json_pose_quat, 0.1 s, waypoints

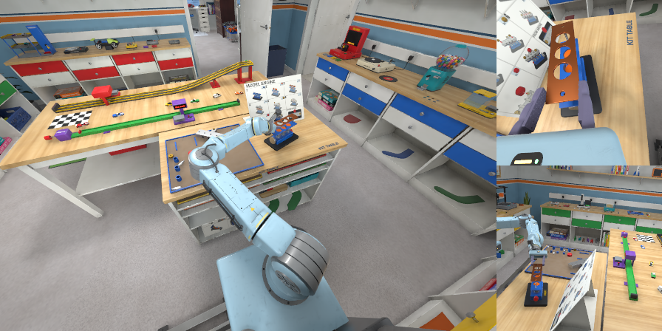R 672 -270 152, 28 -87 -41, -95 -31 -1, 51. Base. Camera 13 157 696, 62 -24 -75, -35 -93 0
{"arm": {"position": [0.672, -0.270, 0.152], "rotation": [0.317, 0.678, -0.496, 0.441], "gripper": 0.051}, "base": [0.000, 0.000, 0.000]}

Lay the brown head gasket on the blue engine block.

{"arm": {"position": [0.672, -0.270, 0.150], "rotation": [0.321, 0.679, -0.492, 0.439], "gripper": 0.042}}
